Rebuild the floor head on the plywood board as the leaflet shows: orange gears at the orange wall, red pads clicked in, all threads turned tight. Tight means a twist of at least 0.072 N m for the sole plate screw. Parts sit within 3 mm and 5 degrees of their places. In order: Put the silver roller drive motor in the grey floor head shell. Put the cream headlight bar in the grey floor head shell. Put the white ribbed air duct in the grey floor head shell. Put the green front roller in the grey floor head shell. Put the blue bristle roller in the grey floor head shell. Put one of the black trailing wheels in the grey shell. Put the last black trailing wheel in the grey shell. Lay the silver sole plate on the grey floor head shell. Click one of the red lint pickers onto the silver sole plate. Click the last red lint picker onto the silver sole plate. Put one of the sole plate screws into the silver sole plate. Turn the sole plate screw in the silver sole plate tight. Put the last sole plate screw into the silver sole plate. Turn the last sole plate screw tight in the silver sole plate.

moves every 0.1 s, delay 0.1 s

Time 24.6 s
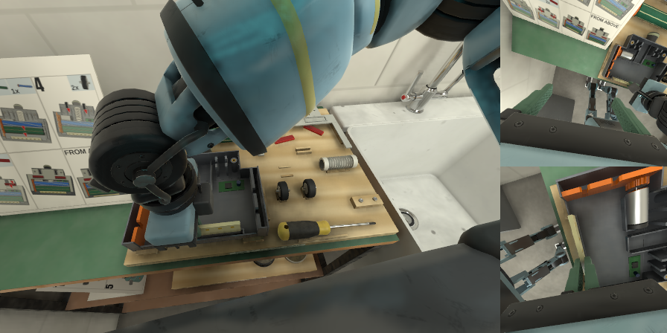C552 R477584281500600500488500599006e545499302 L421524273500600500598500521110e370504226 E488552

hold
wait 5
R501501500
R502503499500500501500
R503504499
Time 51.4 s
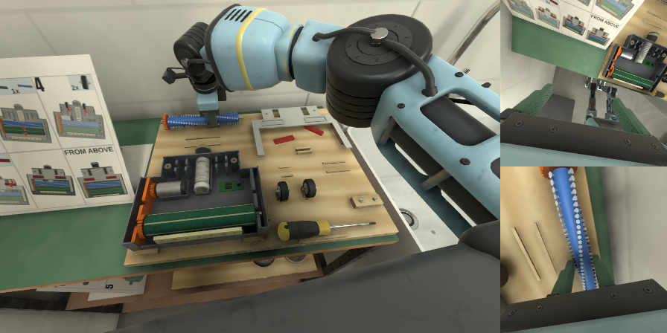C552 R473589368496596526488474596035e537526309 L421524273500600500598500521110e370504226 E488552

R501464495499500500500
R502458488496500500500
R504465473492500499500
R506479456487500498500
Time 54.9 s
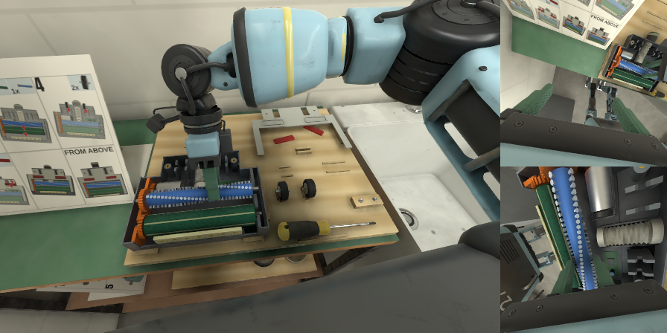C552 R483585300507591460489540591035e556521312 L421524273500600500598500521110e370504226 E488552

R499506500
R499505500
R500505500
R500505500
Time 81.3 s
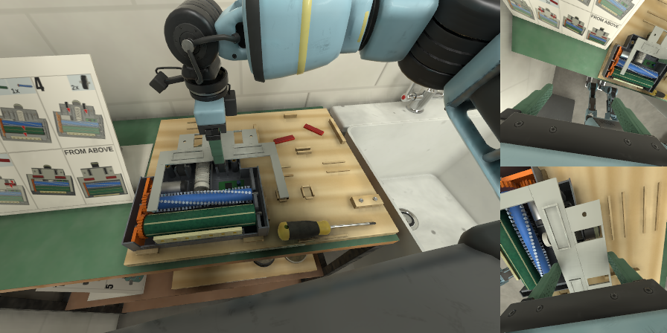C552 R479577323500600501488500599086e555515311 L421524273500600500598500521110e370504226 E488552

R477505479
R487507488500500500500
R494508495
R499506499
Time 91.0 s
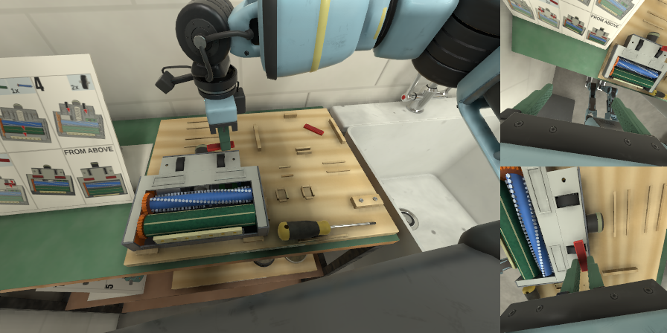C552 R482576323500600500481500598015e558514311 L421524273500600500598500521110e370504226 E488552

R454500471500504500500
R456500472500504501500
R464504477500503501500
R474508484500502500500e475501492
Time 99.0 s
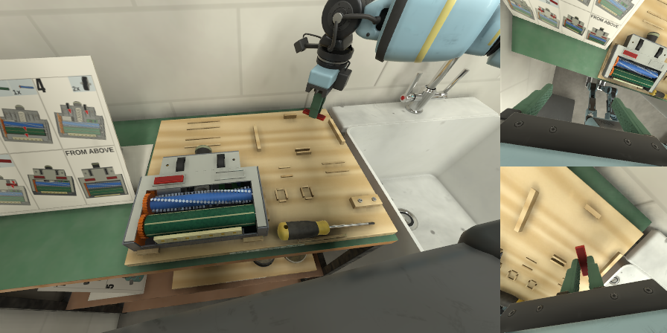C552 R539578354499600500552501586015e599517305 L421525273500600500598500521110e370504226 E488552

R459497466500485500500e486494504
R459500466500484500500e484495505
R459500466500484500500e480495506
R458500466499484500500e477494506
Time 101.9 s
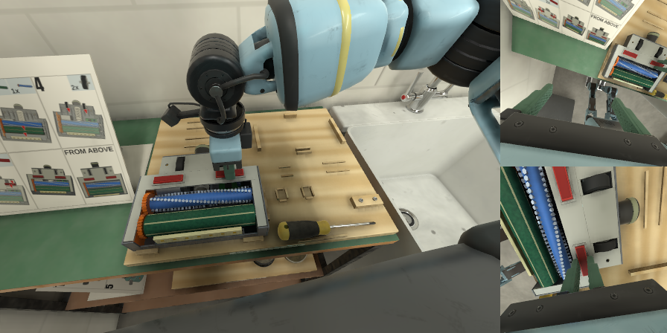C552 R490584312499600501488499599015e566514312 L421524273500600501598500521110e370504226 E488552

hold
hold
R500505500
R500500500499500500510
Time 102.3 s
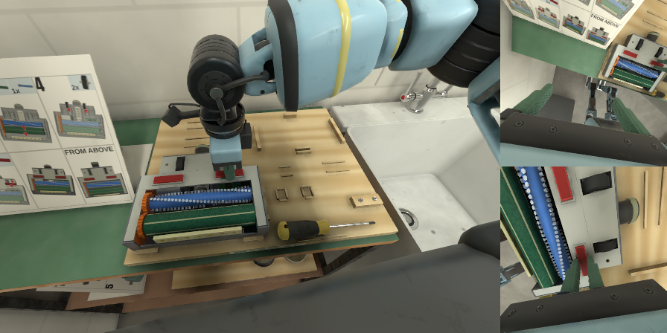C552 R490584312499600501488499599015e566514312 L421524273500600500598500521110e370504226 E488552

R500499500499500500507
hold
hold
R500497500
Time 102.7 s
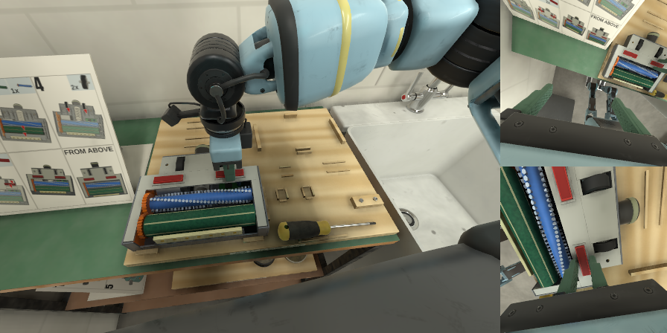C552 R490583312499600500488500599022e567514311 L421524273500600500598500521110e370504226 E488552

R501489500
R505482499500498500500
R519485497500492500500
R534493495500486500500
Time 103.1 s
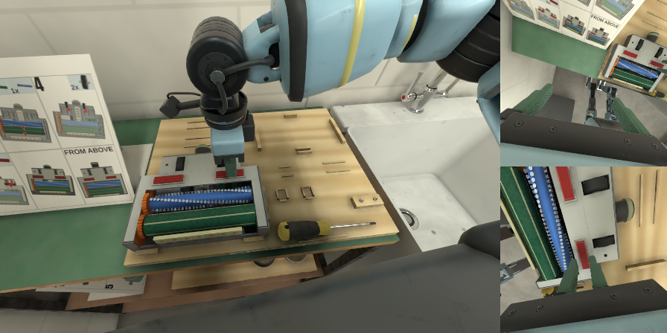C552 R494578311499600500483500599022e571512310 L421524273500600500598500521110e370504226 E488552

R543499495500482500500e542499494
R545500494500481500497
R545500494500482499500
R545500494500482499500
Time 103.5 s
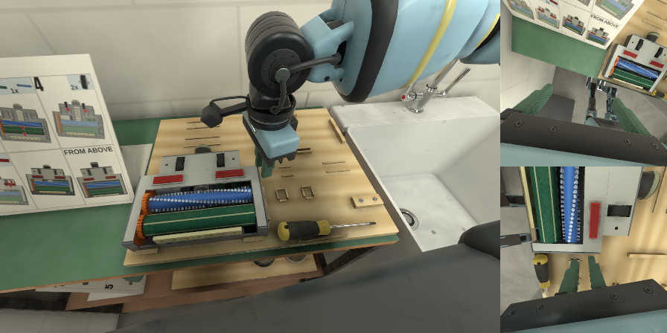C552 R512577309499600500457499590019e590513307 L421524273500600500598500521110e370504226 E488552

R545501494500482499500
R546501493500482499500e544506481
R545501493500482499500
R545500494499481500500
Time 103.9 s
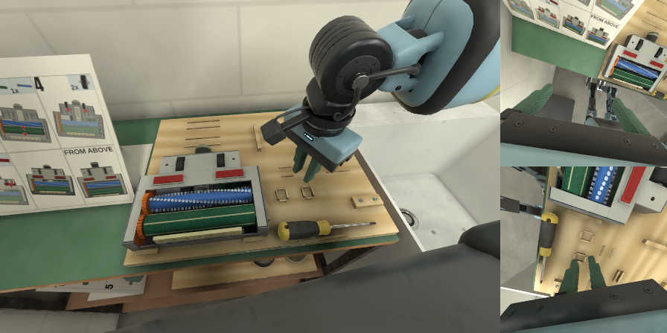C552 R532578306499600500434499575019e609516299 L421524273500600501598500521110e370504226 E488552

R545500494499481500500
R545500494500482499500
R545500494500482499500
R545501493500482499500e535513463
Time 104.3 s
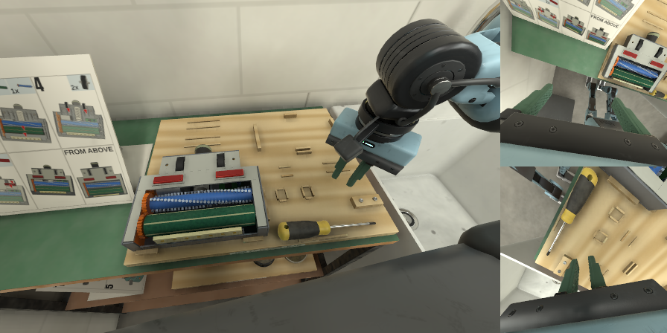C552 R551578304499600500416499555019e627523286 L421524273500600500598500521110e370504226 E488552

R544505493500482499500
R540510494500483499500
R529517496499488500500
R516521498499494500500
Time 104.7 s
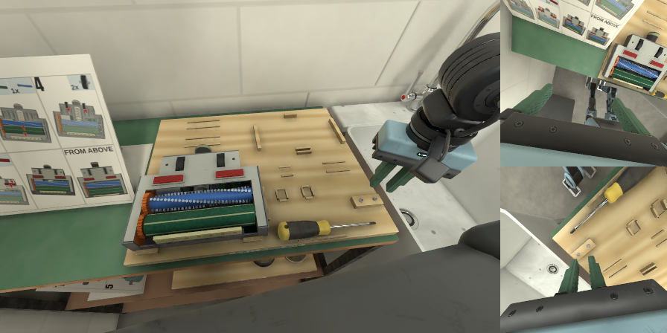C552 R568582301499600500406499534019e639531271 L421524273500600500598500521110e370504226 E488552

R506518500500497499500
R502512500
R500507500
R500504500
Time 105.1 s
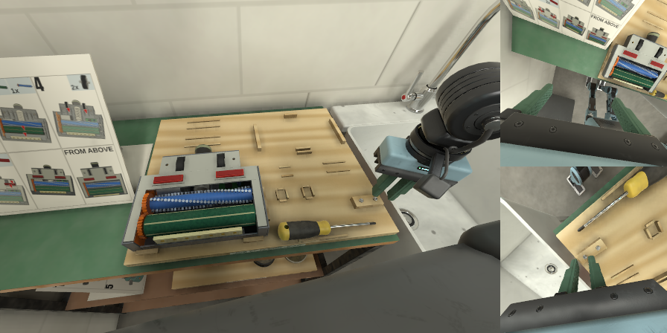C552 R569588301499600500405500531019e640533270 L421524273500600500598500521110e370504226 E488552

R500502500
R500501500
hold
hold
R499506501
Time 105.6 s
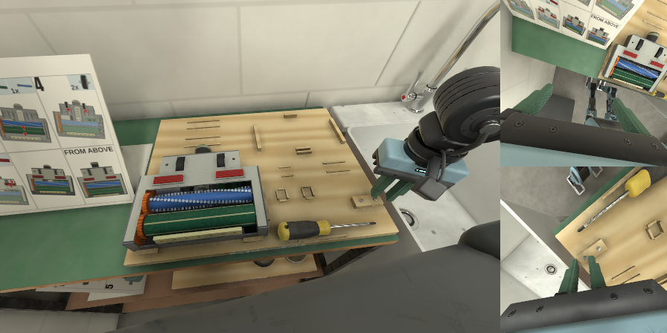C552 R569588301499600500405500531019e640533270 L421524273500600500598500521110e370504226 E488552

R498512502500500501500
R498511502
R499507502
R500504501
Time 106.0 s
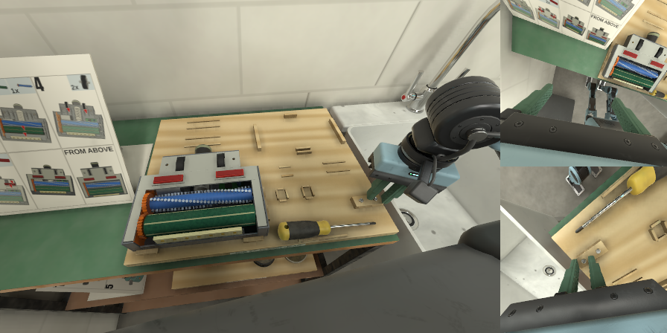C552 R569592302499600499405499531019e640534270 L421524273500600500598500521110e370504226 E488552

R500503500
R500502500
hold
R500502500500500500481
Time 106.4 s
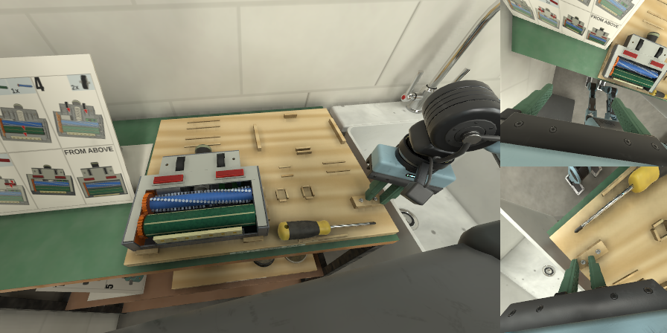C552 R569593302499600500405499531019e640534270 L421524273500600500598500521110e370504226 E488552

hold
hold
hold
R499496500
R500485500
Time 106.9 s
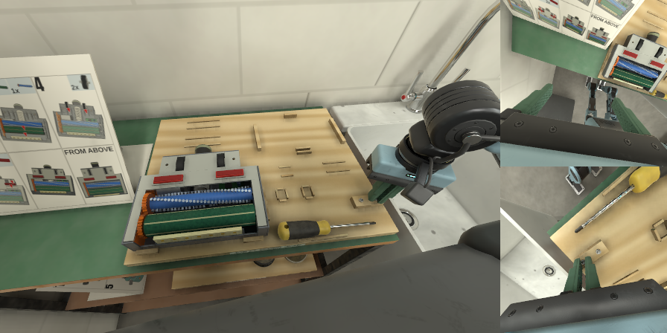C552 R569593302499600500405499531008e640534270 L421524273500600500598500521110e370504226 E488552

R497470501500499500500
R492458502500497500500e495483507
R481461505500492500500
R467476509500486500500
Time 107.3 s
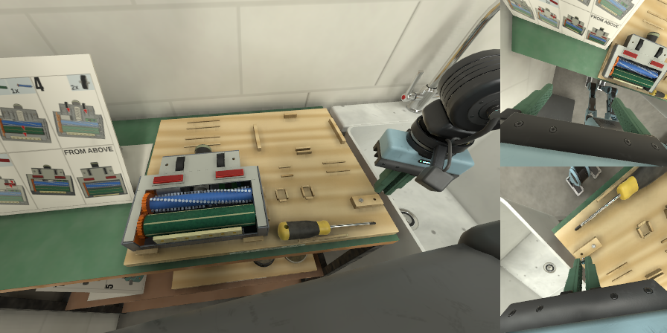C552 R566579303498600500404498528008e637528274 L421524273500600500598500521110e370504226 E488552

R457490513499482500500
R453497514500481500500
R453499513500481501500e461486537
R454500513500481501500e460488533
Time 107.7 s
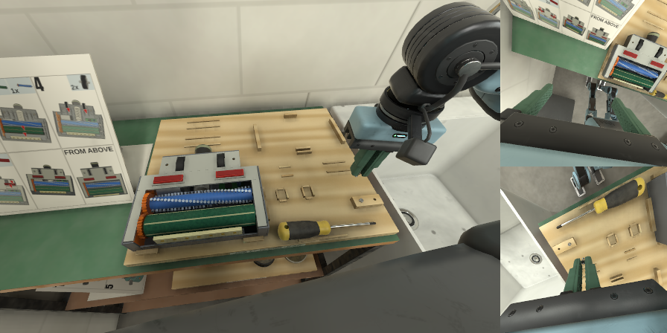C552 R548575308499600499400499502008e622520291 L421524273500600500598500521110e370504226 E488552

R454500513501480501500e458490530
R453500513501480501500e458492527
R454500513501481500500
R455500513500481500500
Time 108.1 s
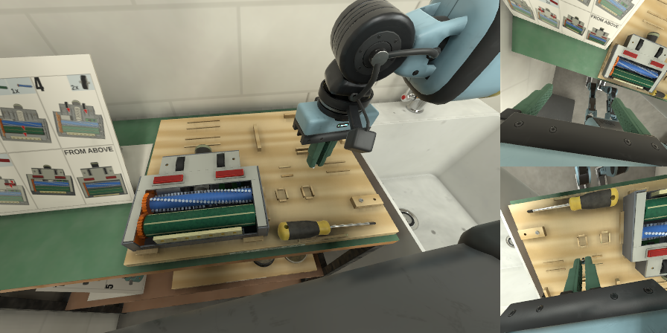C552 R528575313499600499404499473008e603517303 L421524273500600500598500521110e370504226 E488552

R455500513500481501500
R454500513501481501500
R454500513501481501500
R455499513500481501500e454500510
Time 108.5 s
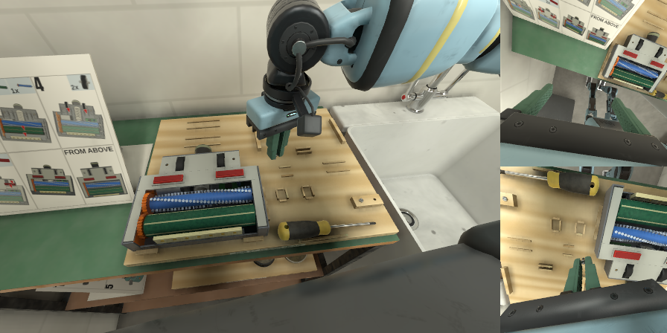C552 R508575319499600499415499447008e584518310 L421524273500600500598500521110e370504226 E488552

R460502512500483500500e459501507
R468507509501487500500e467505505
R479510506501491501500e480506503
R490511503
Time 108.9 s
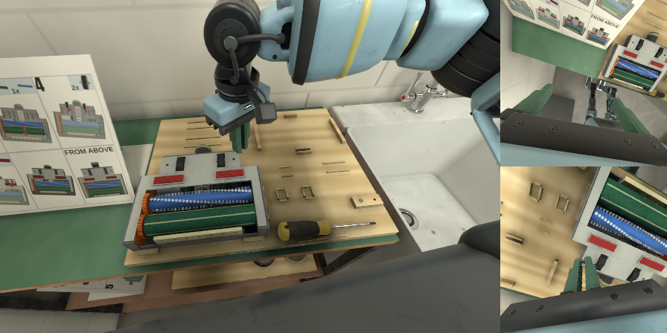C552 R493577323499600499430499429008e569519313 L421524273500600500598500521110e370504226 E488552

R497509501
R500506501500500500500
R500503501
R500502500
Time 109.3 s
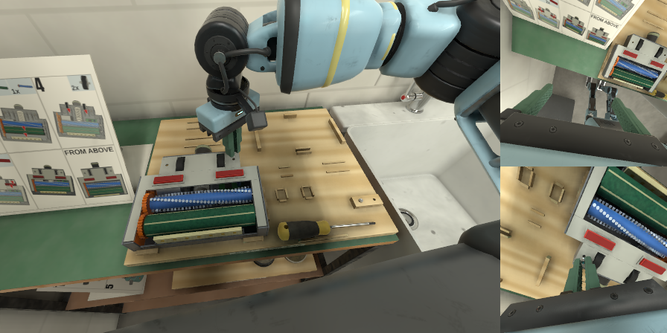C552 R491580324498600499431498427008e568521313 L421524273500600500598500521110e370504226 E488552

hold
hold
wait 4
R500501500
R499503499500499499500
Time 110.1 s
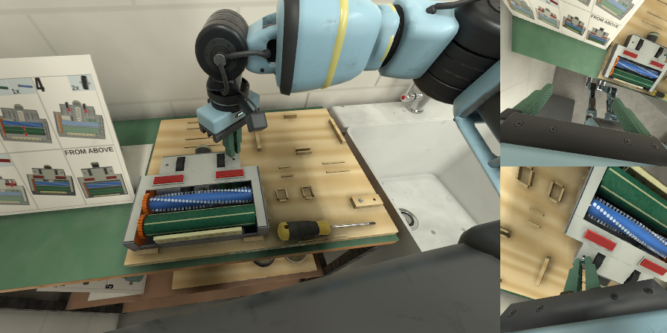C552 R491580324498600499431498427008e568521313 L421524273500600500598500521110e370504226 E488552

R499504499500499498500
R499505500
R500505500
R500505500
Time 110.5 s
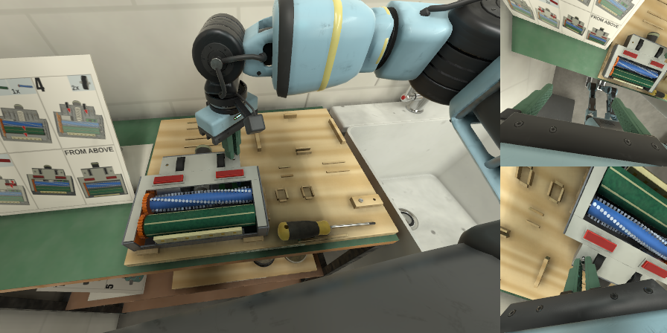C552 R491582324500600499432500427008e567522313 L421524273500600500598500521110e370504226 E488552

R500504500
R500504500
R500504500
hold
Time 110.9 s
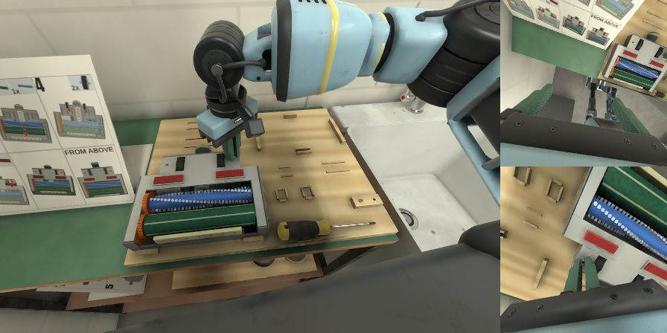C552 R491584323500600499432500427008e567523313 L421524273500600500598500521110e370504226 E488552

hold
hold
R500500500501523500500
R500500500501546500500
